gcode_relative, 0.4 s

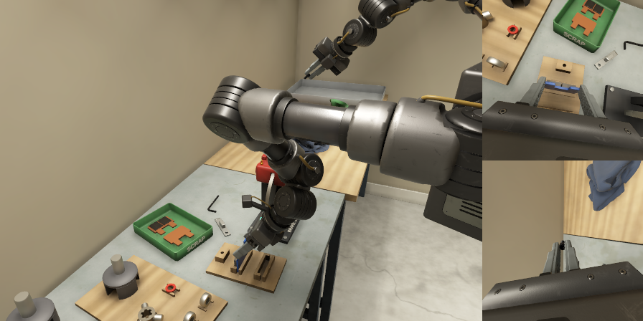R 675 -196 411, 75 5 -66, -56 -47 -68, 11. L 492 291 77, 56 27 -78, 42 -91 -1, 63. Base. Camera -22 751 687, 66 -59 -46, -68 -74 -3

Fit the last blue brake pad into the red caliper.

T1 G91 G1 X0.0 Y0.0 Z0.0 A0.0 B0.0 C0.0 S0.0
T2 G91 G1 X0.3 Y0.4 Z31.8 A0.0 B0.0 C0.0 S53.5
